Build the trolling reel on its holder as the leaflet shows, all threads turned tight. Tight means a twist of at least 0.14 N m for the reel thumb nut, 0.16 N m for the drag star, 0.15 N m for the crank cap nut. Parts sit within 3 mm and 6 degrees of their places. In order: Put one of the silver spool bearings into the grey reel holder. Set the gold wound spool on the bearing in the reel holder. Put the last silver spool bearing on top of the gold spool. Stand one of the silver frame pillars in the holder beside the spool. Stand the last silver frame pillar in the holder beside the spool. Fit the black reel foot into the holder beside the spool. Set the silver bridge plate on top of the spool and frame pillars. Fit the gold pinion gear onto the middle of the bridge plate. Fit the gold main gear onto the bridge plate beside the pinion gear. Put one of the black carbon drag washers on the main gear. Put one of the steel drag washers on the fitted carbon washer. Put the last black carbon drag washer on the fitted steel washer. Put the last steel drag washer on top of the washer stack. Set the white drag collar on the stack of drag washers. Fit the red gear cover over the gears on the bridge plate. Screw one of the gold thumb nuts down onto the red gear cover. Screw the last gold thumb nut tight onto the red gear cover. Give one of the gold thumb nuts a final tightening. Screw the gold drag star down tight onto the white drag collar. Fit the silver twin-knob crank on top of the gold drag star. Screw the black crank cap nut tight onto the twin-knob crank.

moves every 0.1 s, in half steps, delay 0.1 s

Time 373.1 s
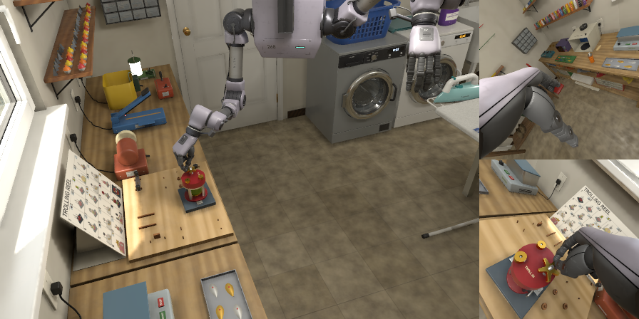C536 R427738571497600496423495436000t515552620i522561624m505545563r488543556l472540551e478711662 L609622505500600500524500597096t515512623i526395624m505394625r484394622l460398603e637567606

hold
hold
R511520509503534496500
R513520510503560496500t501497501i500495498m500501498r500501498l500501498
R515520508503546496500t500495502i500498500m500500499r500501500l500501500
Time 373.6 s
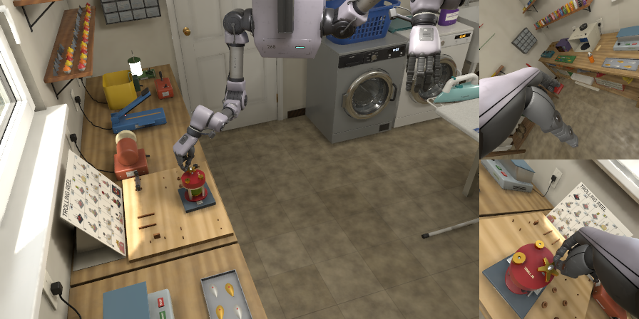C536 R427738571496600496417495444000t515552620i522560624m505545563r488543556l472540551e480711660 L609622505500600500524500597096t515512623i526395624m505394625r484394622l460398603e637567606

Rt501501499i499491497m500499502r500499502l500500501
Rt501506497i499486495m500499502r500499502
hold
Rt501505498r500500499
R511520511504518498500l500500499
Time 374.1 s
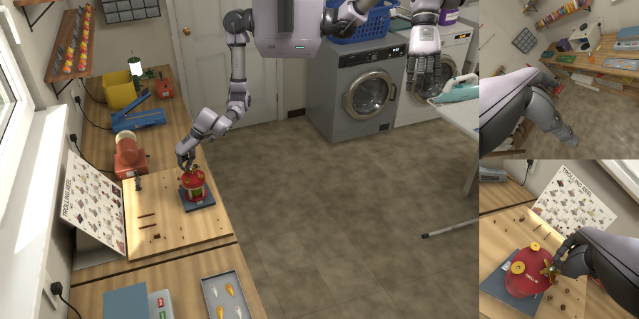C536 R427738571496600497408495462000t515553620i522561624m505545563r488543557l472540551e483710656 L609622505500600500524500597096t515512623i526395624m505394625r484394622l460398603e637567606

R513520510503550496500m500500499
R515520510503554496500
R513520510506530497500
Rr500501500
Rt501501500i499490497m500501499r500501499
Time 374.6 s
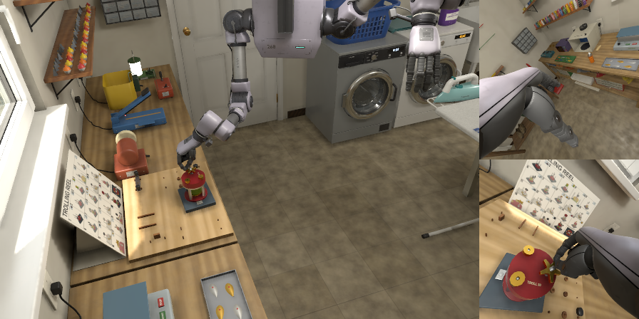C536 R427738572495600498401495491000t515553620i522561624m505545562r488542556l472540550e486708650 L609622505500600500524500597096t515512623i526395624m505394625r484394622l460398603e637567606

Rt500492503i500499500m500501498r500501498l500501499
R513520506502504496500t500492503m500500501r500499501l500500501
R513520506501530494500t501497501i500494499m500499504r500498503l500499503
R515520506503556494500t501504498i499488496r500499503l500499502
R515520508503546496500t502506497i499486495m500500501r500500501
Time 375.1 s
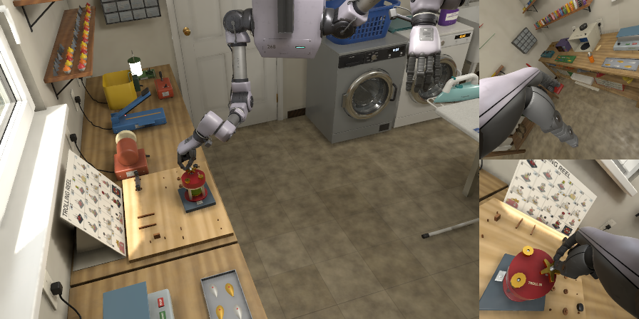C536 R428738572496600498400496500000t515551620i522562624m505545563r488542556l472540552e486708647 L609622505500600500524500597096t515512623i526395624m505394625r484394622l460398603e637567606

Rt501505498m500500499r500501499l500500499
R513520510m500500498
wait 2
Rl500501499
Rt501502499i499488496m500501499r500500499
Rt501494503i500496500m500501498r500501498l500501498
Rt500491503i500499500m500501500r500501500l500499500
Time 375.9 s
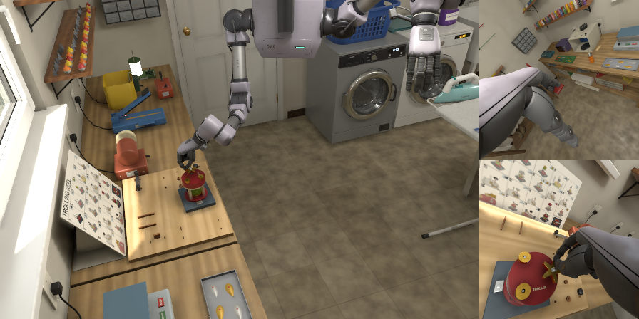C536 R428738572495600499402496520000t515553620i522562624m505545563r488543556l472541551e485706643 L609622505500600500524500597096t515512623i526395624m505394625r484394622l460398603e637567606

Rm500499503r500499502l500499502
Rt500494502i500497499m500499505r500498504l500498504
Rt500501500i499491497
Rt501505498i499486495m500499500r500500501l500500501
Ri499486496m500500498r500501498l500501498
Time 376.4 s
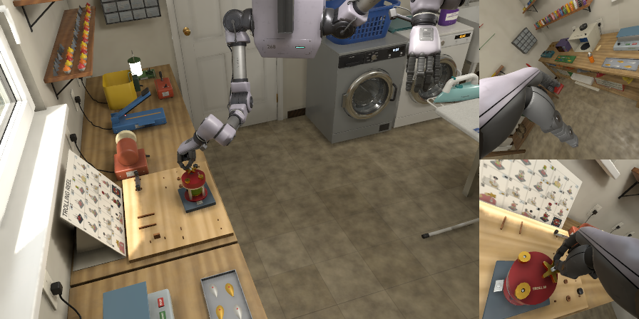C536 R428738572496600499402496520000t516552620i522562624m505544566r488542559l473539554e485706643 L609622505500600500524500597096t515512623i526395624m505394625r484394622l460398603e637567606

Rt500499501i499491498m500500497
Rt500491503i500499500m500500497r500501498l500501498
Rt500492503i500499500m500501500r500499500l500501500
Rt500493503i500498500m500500503r500499502l500499502
Rt500499500i499492498r500499503
Rt501505498i499486496m500500501r500500501l500499501
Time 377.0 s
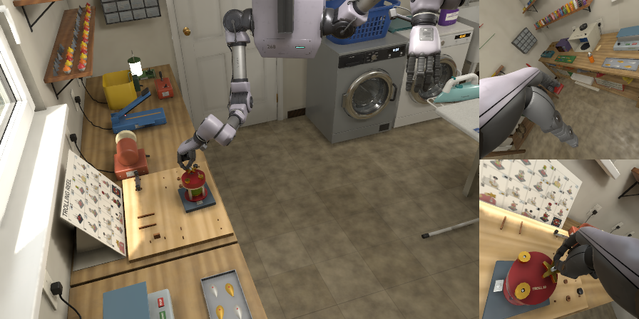C536 R428738572496600499402496520000t516552620i522562624m505545564r488542557l472540552e485706643 L609622505500600500524500597096t515512623i526395624m505394625r484394622l460398603e637567606

Rm500500498r500501499l500501499
Rt501500500i499491497m500500497r500501497l500501498
Rt500492503i500499500m500500497
Rt500492503m500500501r500499500
Rt500494503m500500503r500499502l500499502
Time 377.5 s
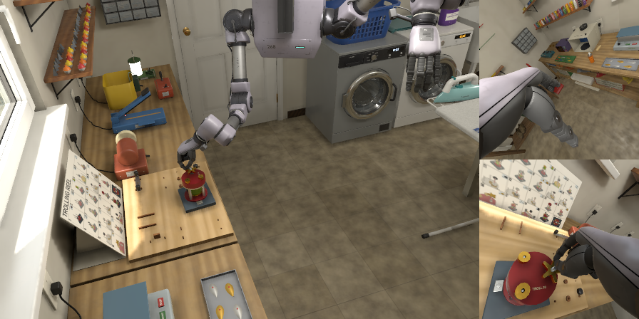C536 R428738572495600499402496520000t516551620i522562624m505544563r488543556l472540551e485706643 L609622505500600500524500597096t515512623i526395624m505394625r484394622l460398603e637567606

Rt500499500i499492498r500499503
Rt501505497i499486495m500500501r500500501l500500501
Rm500500499r500501499l500501499
Rt501505498m500500498r500501498l500501498
Rm500501498r500501498
hold
Rm500500499
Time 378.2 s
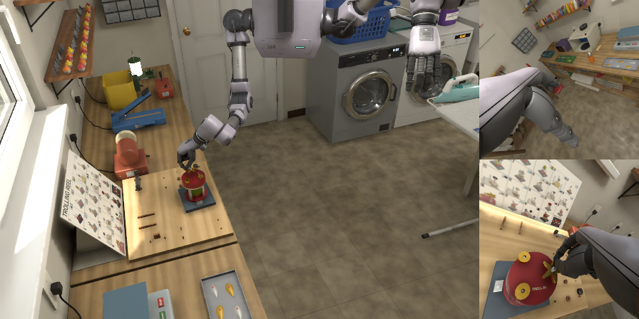C536 R428738572495600499402496520000t515553620i522561624m505545564r488543556l472540551e485706643 L609622505500600500524500597096t515512623i526395624m505394625r484394622l460398603e637567606

R513518508t501503499i499487496
R513508508t500495501i499492498m500499502r500499502l500499501
R513498508t500481504i500501500m500500506r500499505l501498505
R511492505t500472505i501507501m500499510r500497507
R508488499t500472504i501507500m500499508r500498507l500499505
R504488498t500479501r500499505l500499504
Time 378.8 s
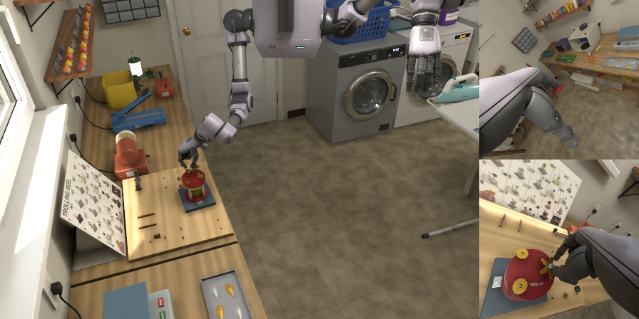C536 R430737573497600500402497520008t515532624i522566625m505544571r489540562l473538556e486706643 L609622505500600500524500597096t515512623i526395624m505394625r484394622l460398603e637567606

Rt500493500i500502500
Rt499500500
Rt500503500
hold
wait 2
R500502498500478500500
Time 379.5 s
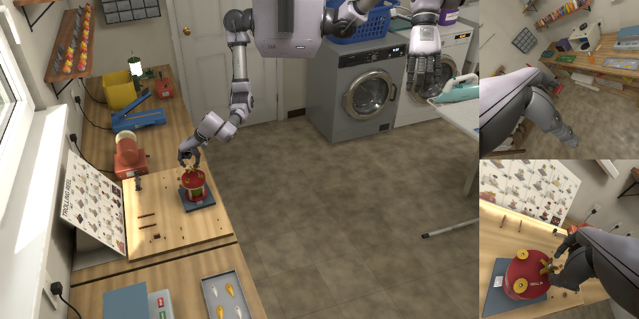C536 R430736573497600500402498520019t515523624i523570625m505543574r489540566l473537559e486705642 L609622505500600500524500597096t515512623i526395624m505394625r484394622l460398603e637567606

R500502498500454500500
R500502500500434500500
R500502496500424500500
R500502496500414500500
R500502496498410500500
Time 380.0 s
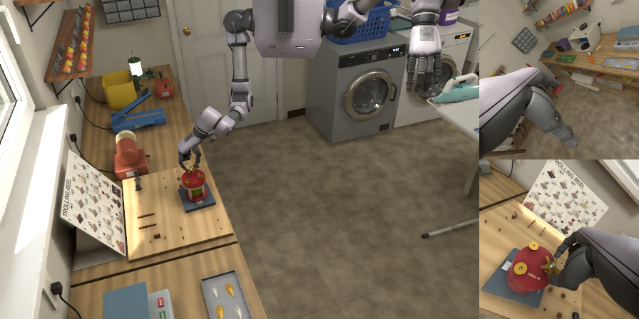C536 R430736572498600499406498467019t515523624i523570625m505543574r489540566l473537559e486709652 L609622505500600500524500597096t515512623i526395624m505394625r484394622l460398603e637567606

R500502496498410500500
R502502496498412500500
R500500496500418498500
R500502498500430498500
R500508498500456498500
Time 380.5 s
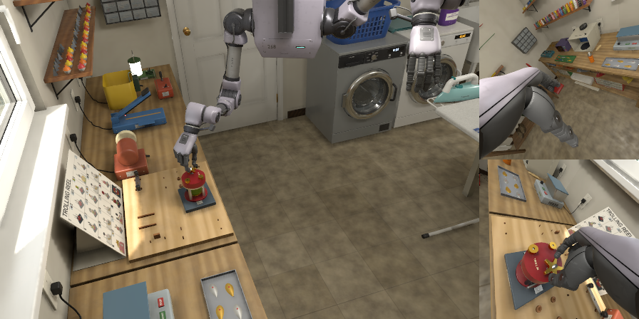C536 R430737571499600498459497409019t515523624i523570625m505543574r489540566l473537559e471711666 L609622505500600500524500597096t515512623i526395624m505394625r484394622l460398603e637567606

R502518500
R502522500
R498520500
R498512500
hold
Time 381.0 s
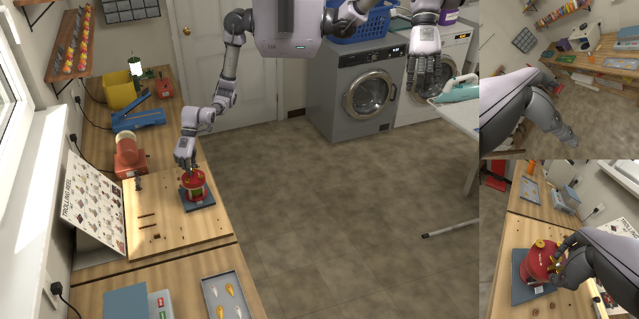C536 R430741571500600498470498405019t515523624i523570625m505543574r489540566l473537559e466710668 L609622505500600500524500597096t515512623i526395624m505394625r484394622l460398603e637567606

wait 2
Rt500503500i500497500
Rt500504500i500496500
Rt500504500i500495500
Rt500504500i500495500
Rt500499500i500495500
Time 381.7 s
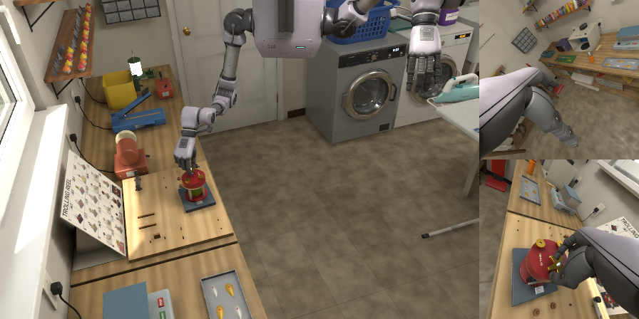C536 R430741571500600498470498405014t515526624i522567626m505543574r489540566l473537559e466710669 L609622505500600500524500597096t515512623i526395624m505394625r484394622l460398603e637567606

Ri500494500
Ri500493500
Ri499492499
Ri499491499
Ri499491499
Ri499490499
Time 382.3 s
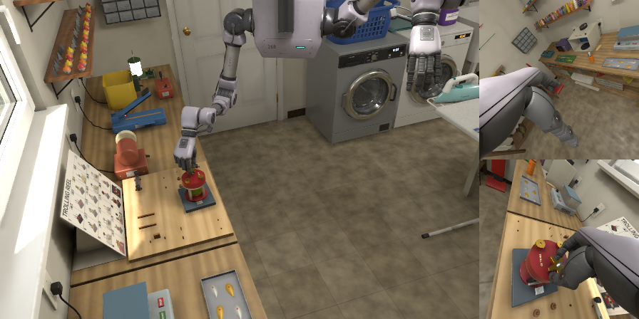C536 R430741570500600497470497405013t515525624i522562627m505543574r489540566l473537559e466710668 L609622505500600500524500597096t515512623i526395624m505394625r484394622l460398603e637567606

Rt500506499i499490496
Rt501513497i499484493m500500497r500500497l500501498
Rt501517495i498479490l500500497
R498500504500514500500t501515496m500500497r500500497
R498500502500540500500m500500497r500500497l500500498
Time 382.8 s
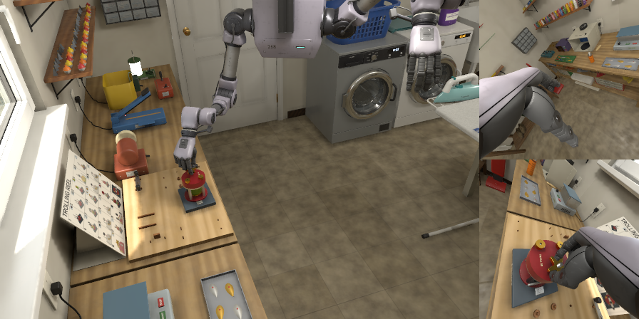C536 R430741570500600497470497405008t515529624i521559626m505543571r489540564l473538557e466710668 L609622505500600500524500597096t515512623i526395624m505394625r484394622l460398603e637567606

R498500502500544502500m500500497l500500498
R496498502500524502500t504514496m500500497r500500497l500500498
Rt507515496i498481492m500500497r500501497l500500498
hold
Rt508515496m500500497r500501498l500501498
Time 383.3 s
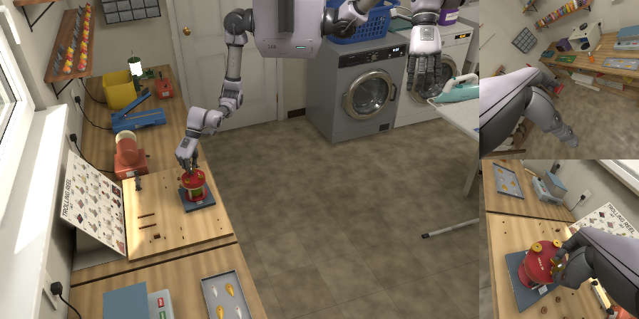C536 R431741570500600497449497414006t510529623i521558626m505543567r489541559l473537554e473711666 L610622505500600500524500597096t515512623i526395624m505394625r484394622l460398603e637567606

R494500503500512502500
R494500503500528502500t509515496m500501498r500501498
R494498503502530500500l500501499
hold
R495500505500506502500
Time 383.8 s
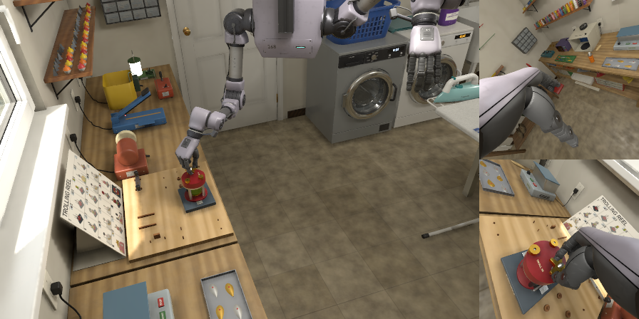C536 R431741570499600497438498422007t511529623i521558626m505544563r488542556l473539552e477711664 L610622505500600500524500597096t515512623i526395624m505394625r484394622l460398603e637567606

Rt511516496m500501499r500501500l500501499
hold
R495500505500512500500
R494500503500528500500
R494500503502530502500t513516495
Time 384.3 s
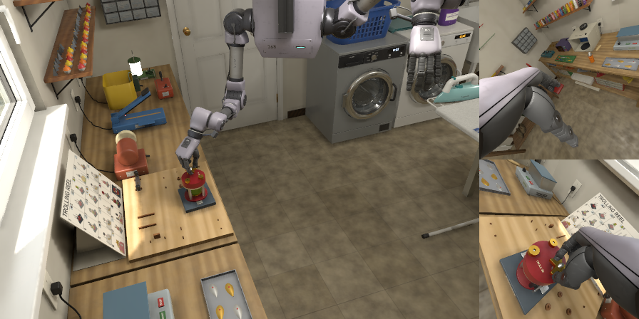C536 R431741570499600497434497425008t510529623i521557626m505545562r488543556l472540551e478712663 L609622505500600500524500597096t515512623i526395624m505394625r484394622l460398603e637567606

R495498505502518502500t508517496i499481492
hold
hold
R493500507500488500500t510514497i499484494m500499501l500500501
R493500507500472500500t510506499i500496497m500499505r500498504l500499504
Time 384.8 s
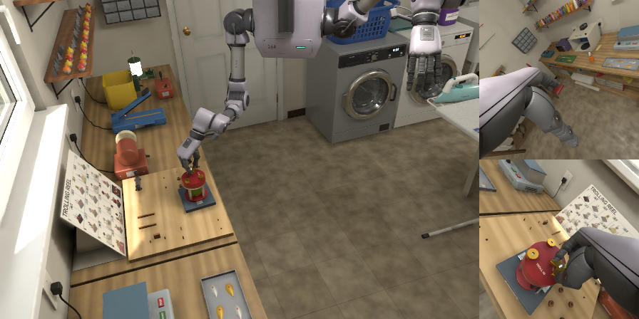C536 R431741570499600498426498433006t506529623i521556626m505545562r488543556l472540551e481711661 L610622505500600500524500597096t515512623i526395624m505394625r484394622l460398603e637567606

R493500507500466502500t508497501i501509500m500499508r500498507l500499504
R495498507500466502500t506494501i501513500m500501508r500500507l501498506
R495494505500478500500t505494501i501513500m500500506r500499506l500499505
R494490501t503495500i501511500m500499504l500499504
R496486500t501499500i501508500
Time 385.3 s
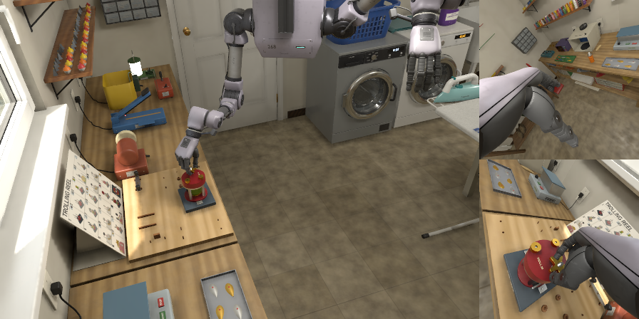C536 R431741571499600498447497415017t514524624i522567625m505545572r489541564l473538558e474711665 L609622505500600500524500597096t515512623i526395624m505394625r484394622l460398603e637567606

R496482500
R498482500i500501500
R500484500i500497500
Ri500495500
R500498500
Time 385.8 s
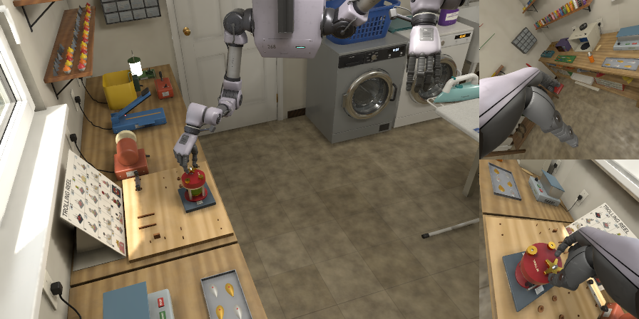C536 R430737571499600497447497415021t516523624i523574625m505543574r489540566l473537560e473711665 L609622505500600500524500597096t515512623i526395624m505394625r484394622l460398603e637567606

hold
hold
R502488500
R502476500
R500480500
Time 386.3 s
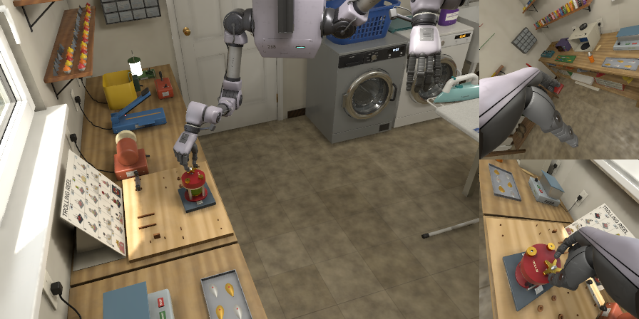C536 R430735571499600497447497415019t516523624i523570625m505543574r489540566l473537560e473711664 L609622505500600500524500597096t515512623i526395624m505394625r484394622l460398603e637567606

hold
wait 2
Rt499499500i500502501m500500501
Rt499492501i501510502m500501511
Rt499480502i502521502m500514535
Rt500471499i503529498m500544546
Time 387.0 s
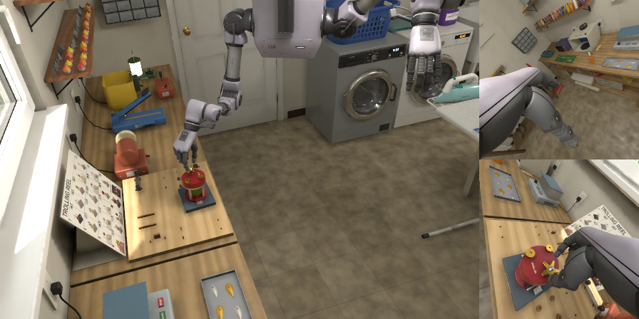C536 R430733571499600497447497415028t515518625i523578627m505543583r489540566l473537560e472711664 L609622505500600500524500597096t515512623i526395624m505394625r484394622l460398603e637567606

Rt501475497i502523497m500557535
Rt501485497i501513497m500546514
Rm500523501
hold
hold
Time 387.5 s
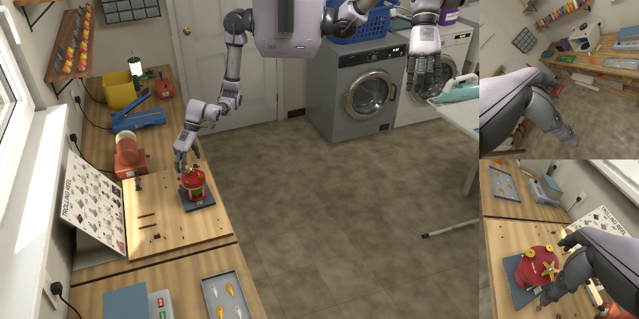C536 R430733571499600497447497415096t515488623i526606624m505605626r489540566l473537560e472711664 L609622505500600500524500597096t515512623i526395624m505394625r484394622l460398603e637567606

R486506504500504500500t500508501i500497501m500496500
R469512510500510500500t500511501i499493501m500492500
R452518516500514500500t500512501i499491501m500490500
R438522522500520500500t500511500i499491500m500490500
R423528526502524500500t500511500i499491500m500490500
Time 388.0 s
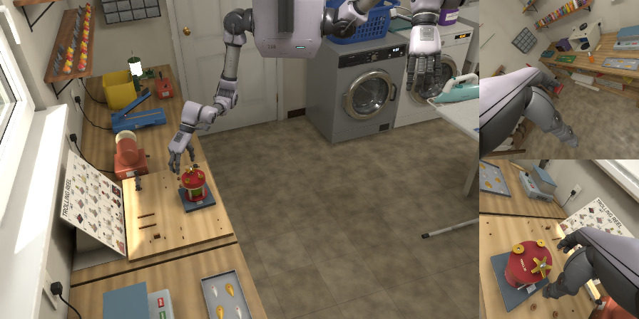C536 R422736573499600498440498420081t515500624i525597626m505596625r489540566l473537560e468710666 L609622505500600500524500597096t515512623i526395624m505394625r484394622l460398603e637567606

R413534529502526500500t500511500i499490500m500489500
R409534529500528500500t500511500i499490500m500489500
R411534531500528500500t500511500i499490500m500489500
R411534529500526502500t500510500i499490500m500490500
R411536529500526502500t500502500i499489500m500495500
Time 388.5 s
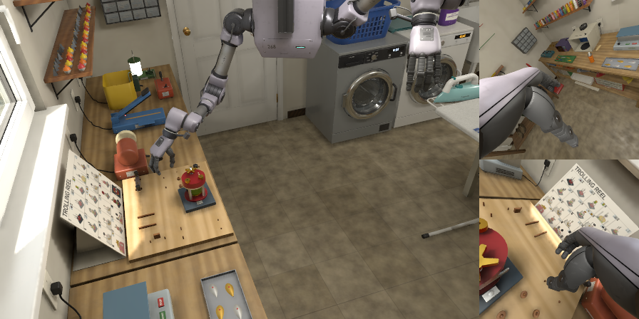C536 R399745581500600499422499437047t515518624i524581626m505579625r489540566l473537560e452706671 L609622505500600500524500597096t515512623i526395624m505394625r484394622l460398603e637567606

R411538529502528500500t500502500i500495500m500495500
R413538529502528500500t500499500m500499500
R413538529500528500500t501514497i500493498m500493498r500500499l500500499
R415540530500526500500t499500500i500498500m500499500r500500501l500501500
R428538525500522502500t500504500i500496500m500498500r500499500l500501500
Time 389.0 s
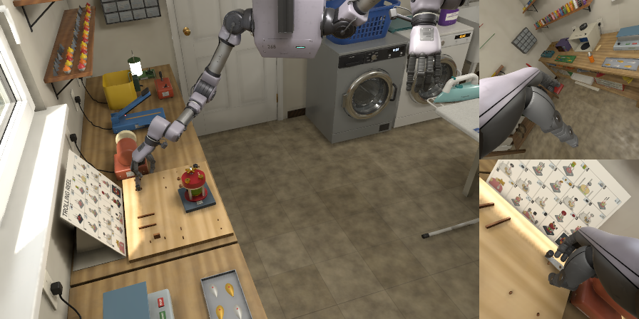C536 R374756589500600500409500459029t516527623i523570625m505571624r489540566l473538559e442701669 L609622505500600500524500597096t515512623i526395624m505394625r484394622l460398603e637567606

R442534517500518502500t499495501i500502501m500501501r500500501l500500501
R461530513500512500500
R477522507500508500500i500502500
R490514503t500499500
hold
